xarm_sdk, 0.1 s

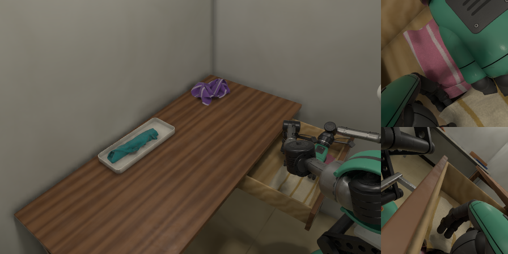R 357 -170 680, -8 31 -95, -21 92 32, 25, tips 15 27 124, 23 67 125, 7 67 125, -10 41 63, -21 39 59. L 481 -143 682, -8 41 -91, -20 89 42, 24, tips 15 -27 124, 24 -66 126, 6 -67 125, -10 -41 63, -21 -39 59. Base. Camera -35 810 1708, 62 -47 -62, -63 -78 -4
right.set_servo_cartesian([356.9, -169.9, 680.4, 161.5, -0.4, -167.2])
right.set_gripper_position(219)
right.move_thumb(15.4, 27.2, 124.2)
right.move_index(23.5, 66.8, 125.2)
right.move_middle(6.6, 67.1, 125.2)
right.move_ring(-9.9, 40.6, 62.9)
right.move_little(-21.2, 38.8, 58.6)
left.set_servo_cartesian([481.0, -143.4, 681.9, 155.3, 0.5, -167.5])
left.set_gripper_position(211)
left.move_thumb(14.9, -27.5, 124.4)
left.move_index(23.7, -65.8, 126.2)
left.move_middle(6.5, -66.8, 125.3)
left.move_ring(-10.3, -40.7, 62.6)
left.move_little(-21.3, -38.8, 58.6)
base.move(0.0, 0.0, 0.0)

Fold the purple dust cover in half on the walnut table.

right.set_servo_cartesian([357.2, -169.8, 680.6, 161.4, -0.3, -167.2])
right.set_gripper_position(222)
right.move_thumb(14.9, 27.1, 124.2)
right.move_index(23.5, 66.8, 125.0)
right.move_middle(6.3, 66.7, 125.0)
right.move_ring(-9.9, 40.5, 65.7)
right.move_little(-20.9, 38.9, 59.1)
left.set_servo_cartesian([480.8, -143.6, 681.9, 155.3, 0.5, -167.5])
left.set_gripper_position(220)
left.move_thumb(14.9, -26.3, 124.4)
left.move_index(23.6, -66.8, 125.2)
left.move_middle(6.6, -66.4, 124.9)
left.move_ring(-10.3, -40.6, 65.3)
left.move_little(-20.9, -38.9, 59.2)
